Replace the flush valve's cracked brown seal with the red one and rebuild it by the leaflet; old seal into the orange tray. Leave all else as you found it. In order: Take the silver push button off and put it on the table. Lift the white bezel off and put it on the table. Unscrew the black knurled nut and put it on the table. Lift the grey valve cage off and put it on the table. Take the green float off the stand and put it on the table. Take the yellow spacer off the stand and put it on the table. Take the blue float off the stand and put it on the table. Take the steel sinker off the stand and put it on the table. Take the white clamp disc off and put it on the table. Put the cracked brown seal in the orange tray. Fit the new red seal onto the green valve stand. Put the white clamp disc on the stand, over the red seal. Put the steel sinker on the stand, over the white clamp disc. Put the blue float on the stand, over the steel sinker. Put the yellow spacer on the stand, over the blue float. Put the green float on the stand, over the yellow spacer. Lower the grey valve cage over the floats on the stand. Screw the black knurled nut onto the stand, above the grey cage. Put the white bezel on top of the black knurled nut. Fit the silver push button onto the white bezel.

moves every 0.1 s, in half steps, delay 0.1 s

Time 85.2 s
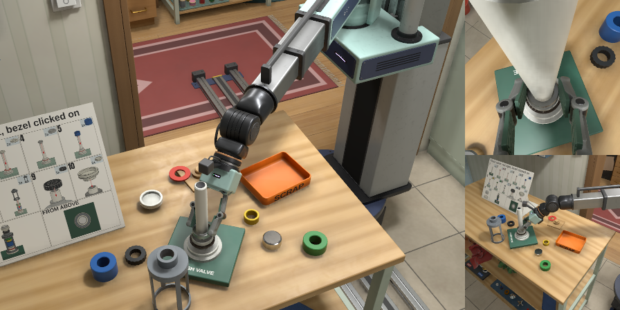C541 R484728453465567435412500548040e516687512

R500376500
R500368500
R500368500
R500370502
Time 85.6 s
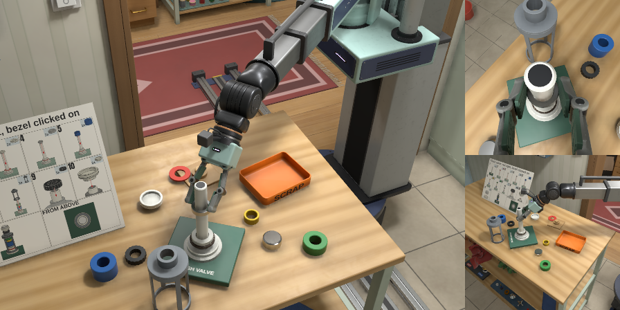C541 R484708453465567435412500548040e516670513

R499386506500502502500
R495412517
R489462539498504500500
R483512560498506500500
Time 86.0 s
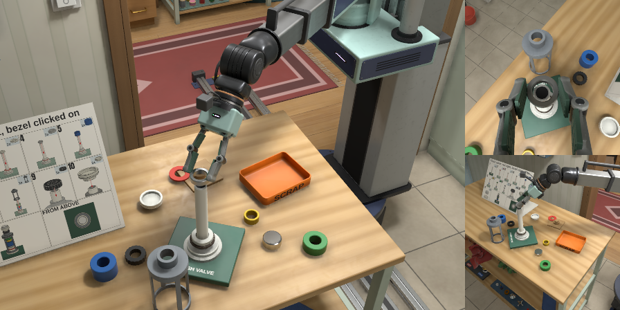C541 R484689454464567435412500548040e516653513

R480558577498506500500
R477586586500506500500
R479604585500508500500
R481612581500508500500
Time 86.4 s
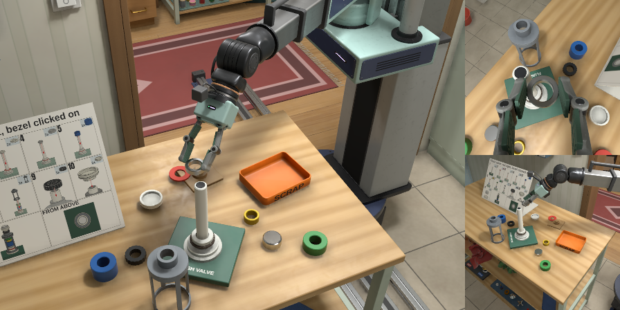C541 R481694466462567436414500551040e515659524

R482618575502508500500
R484622568502508500500
R485624562502508500500
R490626555500506500500
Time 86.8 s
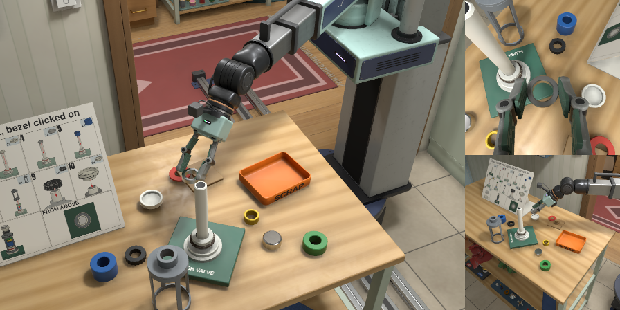C541 R477714479459567438416500555040e514676536

R492626544500506500500
R494622534
R496602521502504500500
R498578511
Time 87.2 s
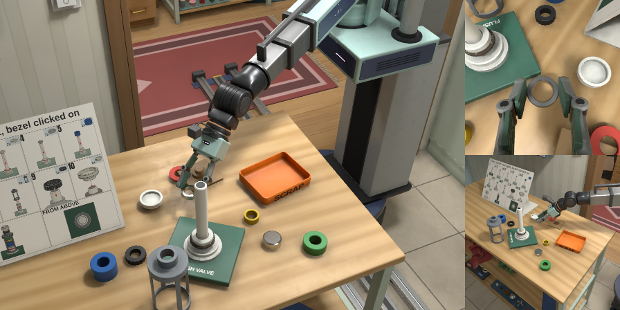C541 R475736488457566439418500558040e514694542

R500546502
R500524500
hold
hold
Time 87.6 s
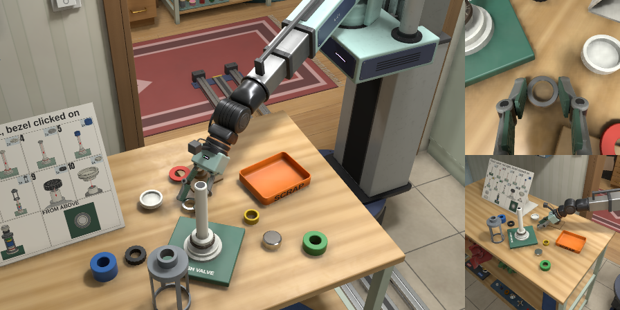C541 R475747489456567440419500559040e514703543

R500502500500500500519
hold
hold
hold
hold
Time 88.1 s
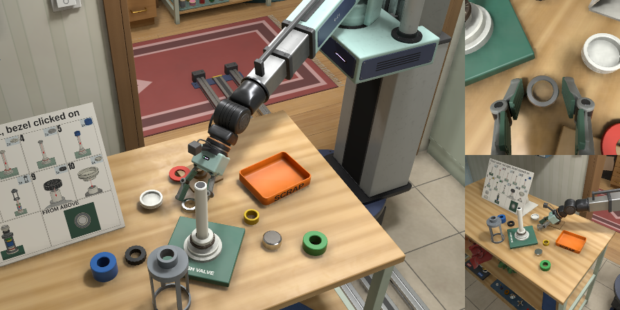C541 R475747489456567440419500559058e514703543

hold
R502496500
R502480498
R507460493500498500509
R523450469500494500500
